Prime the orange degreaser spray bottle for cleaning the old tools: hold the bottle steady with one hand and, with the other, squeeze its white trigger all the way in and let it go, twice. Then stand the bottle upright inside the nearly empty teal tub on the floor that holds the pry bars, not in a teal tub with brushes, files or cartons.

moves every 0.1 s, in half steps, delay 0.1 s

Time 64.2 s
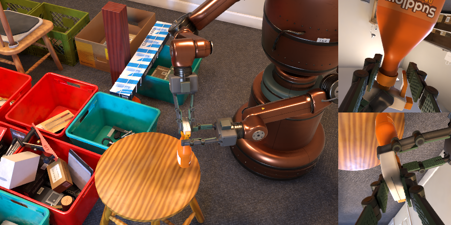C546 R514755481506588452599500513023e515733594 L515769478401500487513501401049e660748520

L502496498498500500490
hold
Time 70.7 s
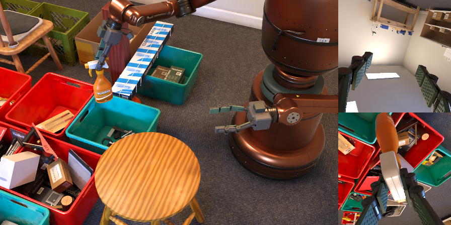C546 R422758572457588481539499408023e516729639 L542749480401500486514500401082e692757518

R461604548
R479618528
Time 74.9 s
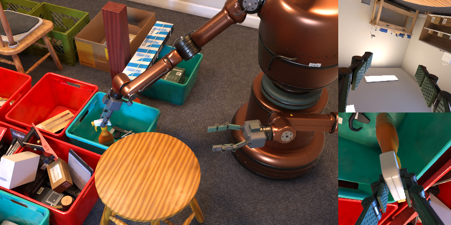C546 R414865583456589486530500405023e522768614 L542776480401501486514501401082e692784516

R500544500e501556508 L502548500e500560498
R500544500e501556508 L502548500e498562496
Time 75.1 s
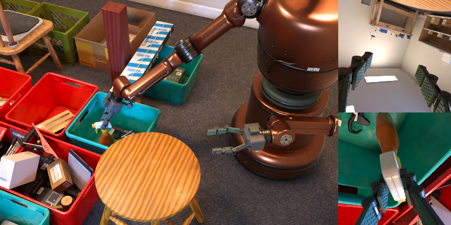C546 R414869583456589486531501405023e522773614 L542780480401501486514501401082e692789516

R500546500e501556508 L500548500e498562496
R500546500e501556508 L500548500e498562496
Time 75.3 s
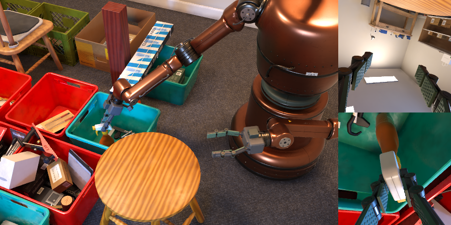C546 R414873583456589486531501405023e522778615 L542785480401501486514501401082e692795516

R500546500e501554508 L502548500e498562498
R500544500e501554508 L502550500e500562498
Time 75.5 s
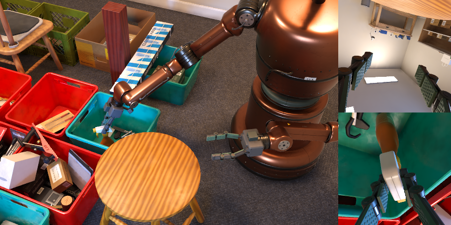C546 R414878583456589486531500405023e523783615 L542789480401501486514501401082e691800516

R500544500e501554506 L502548500e500562498
R498540498e501552508 L502544500e498560496
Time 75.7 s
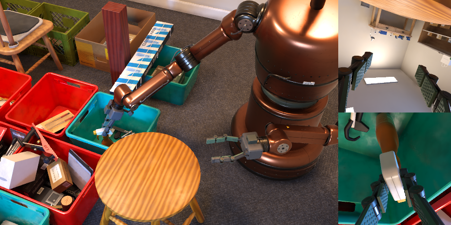C546 R414882583456589486530500405023e523788616 L542793480401501486514501401082e692805516

R500534498e502550514 L502534500498500502500e497560494
R498520496e502540514 L502520502e497548494
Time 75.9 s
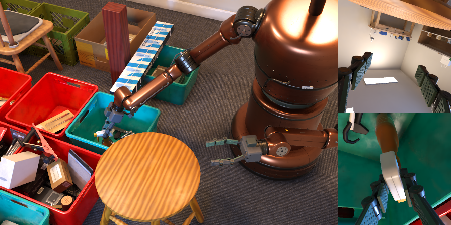C546 R414886583456589486530500405023e523792616 L542797480401501486514501401082e691811515

R498504498498500502500 L500506502e496528496
R498496498 Le498508498
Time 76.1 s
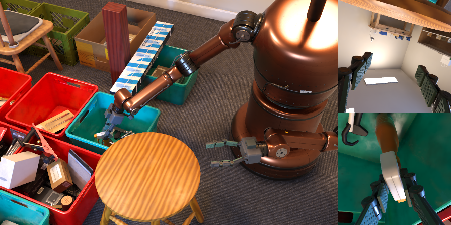C546 R414888583456589486530501405023e523796617 L543799480401500486514501401082e691816515

R500494500
hold
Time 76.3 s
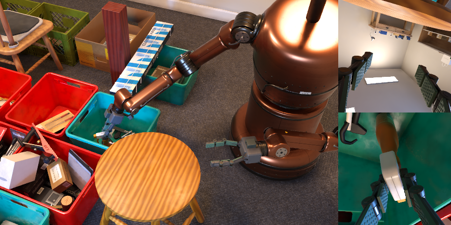C546 R414888582455588485530500405023e523797618 L542798480401500486514500401082e691817514

hold
hold
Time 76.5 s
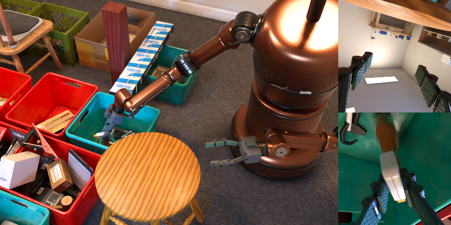C546 R414888582455588485530500405023e523797618 L542799480401500486514500401082e691817514

L502500500
R500500500
R500506500
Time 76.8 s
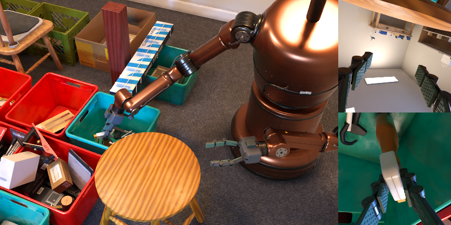C546 R414888582455588485530500405023e523797618 L542799480401500486514500401082e691817514

R500510500
R502510500
